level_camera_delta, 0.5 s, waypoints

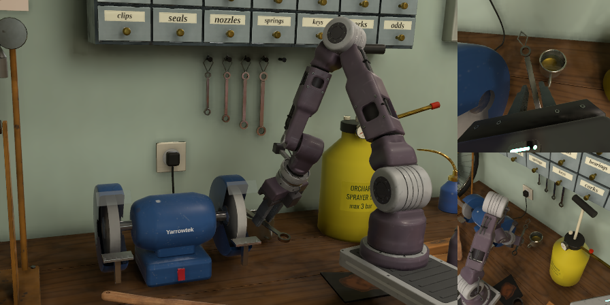R 98 462 1264, -34 82 47, 75 -6 66, 28. Camera 555, 1 23 97, 100 -3 0

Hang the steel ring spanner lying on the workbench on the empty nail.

R485348571558524521472
